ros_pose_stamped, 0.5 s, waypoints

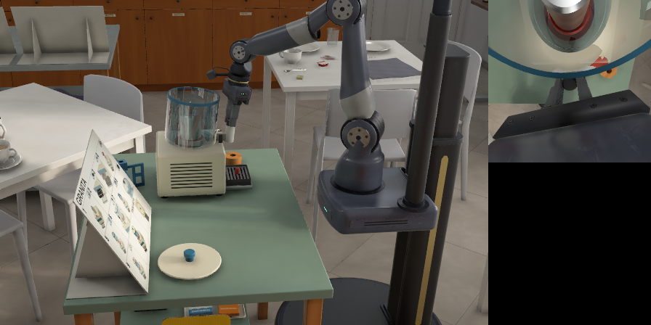R 431 -167 216, 18 3 -98, 26 -97 2, 26. Base. Camera 622 1689 951, -11 -90 -43, -99 12 1
pose: {position: {x: 0.4306, y: -0.1674, z: 0.2156}, orientation: {x: -0.987, y: -0.129, z: -0.092, w: 0.004}}
gripper: {position: 0.0264}
base: {forward: 0.0000, left: 0.0000, turn_left: 0.000}

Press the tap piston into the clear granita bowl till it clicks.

pose: {position: {x: 0.4336, y: -0.1671, z: 0.2019}, orientation: {x: -0.988, y: -0.128, z: -0.091, w: 0.006}}
gripper: {position: 0.0001}
base: {forward: 0.0002, left: -0.0001, turn_left: 0.000}
